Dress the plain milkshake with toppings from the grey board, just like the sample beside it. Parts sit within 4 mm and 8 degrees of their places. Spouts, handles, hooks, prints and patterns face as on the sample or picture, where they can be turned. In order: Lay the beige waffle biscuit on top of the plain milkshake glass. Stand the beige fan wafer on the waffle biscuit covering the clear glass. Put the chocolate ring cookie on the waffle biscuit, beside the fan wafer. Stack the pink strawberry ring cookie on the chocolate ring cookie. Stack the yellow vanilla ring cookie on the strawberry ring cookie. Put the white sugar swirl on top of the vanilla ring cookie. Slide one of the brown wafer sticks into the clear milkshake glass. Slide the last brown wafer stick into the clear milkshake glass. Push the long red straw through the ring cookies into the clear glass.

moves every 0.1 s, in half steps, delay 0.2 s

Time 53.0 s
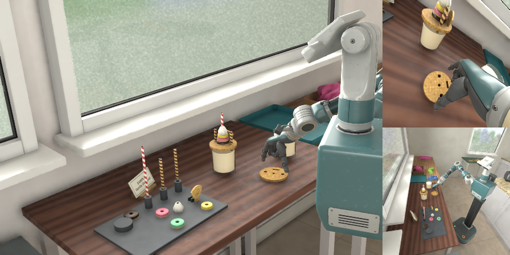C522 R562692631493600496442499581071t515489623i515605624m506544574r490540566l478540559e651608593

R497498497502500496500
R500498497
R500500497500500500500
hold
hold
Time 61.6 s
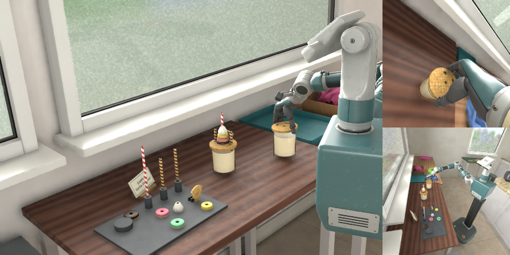C522 R578673670505600505453498588092t515495625i521602625m504600625r488596621l472597606e649607594

Re499502501
hold
hold
hold
hold
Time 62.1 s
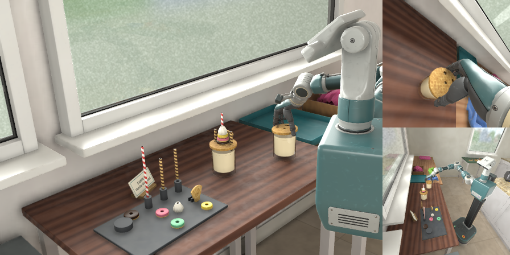C522 R578675671505600505453499588091t515495625i521602625m504600625r488596621l472597606e649608594

R500502497
R500504497
hold
hold
hold
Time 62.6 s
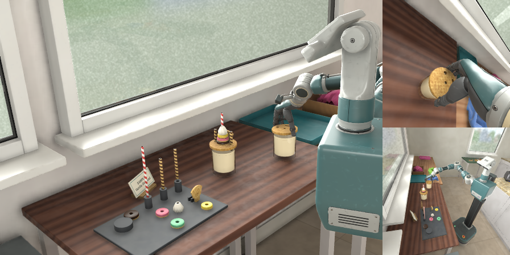C522 R578675671505600505453498588091t515495625i521602626m504600625r488596621l472597606e649608594

Rt500501500i500499500
Rt500499500i500501500
Rm500501500r500501500l500501500
Rt500498500i500502499m500502500r500502500l500502499
Rt500498500i500502499m500503500r500503500l500502499
Rt500498500i500503499m500504500r500504500l500503499
Rt500492497i500509496m500509498r500511499l500508496
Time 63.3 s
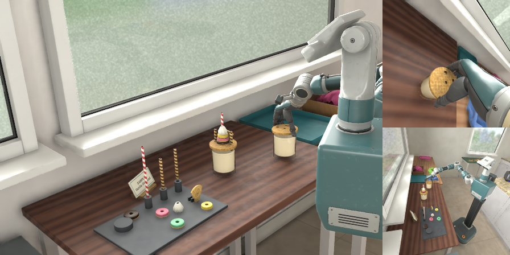C522 R578675671505600504453499588094t515493625i521603625m504601625r488597621l472597606e649608595

R499496499t500492497i500507497r500512498
R499482499t500494497i500503498
R499468496l500505497
R499458496t500499499
R500456497
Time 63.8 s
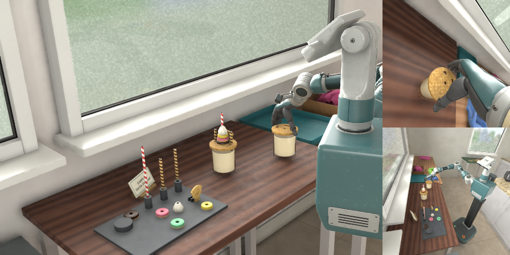C522 R578673671505600505453499588096t515484621i521610622m504610623r488610620l472605602e649608594

R501466499
R501478499
R500490497
hold
hold
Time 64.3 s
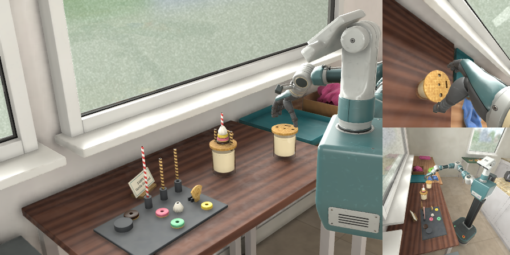C522 R578666671505600505453499588096t515484621i521610622m504610623r488611620l472608600e650607594

Rl500501499
Ri499500501m500493501r500499500
Rt500501501i497498501m500467497r499480502l500492504
Rt500503502i496496502m501443478r500448490l503463506
Rt500504502i495496501m502446459r502434461l506437485
Rm501466455r503453449l506442458
Rt500502501m501488472r502480461l503470456
